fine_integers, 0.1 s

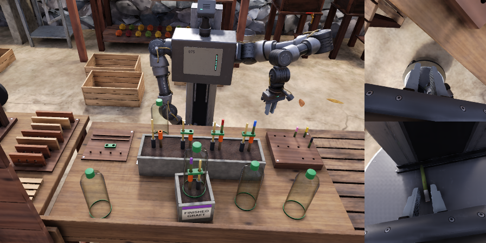R 18 -44 275, -70 -3 -71, -4 100 0, 23. L 400 361 846, 0 -1 -100, 50 -87 0, 21. Base. Camera 1566 33 1689, -77 -8 -63, -11 99 2
1769,-4377,27469,460,-23589,247,2297,40030,36085,84578,30286,8131,-46,2100,0,0,0

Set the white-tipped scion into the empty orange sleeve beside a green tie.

1792,-4387,27342,456,-23602,253,1997,40036,36084,84579,30288,8130,-42,2100,12,0,6
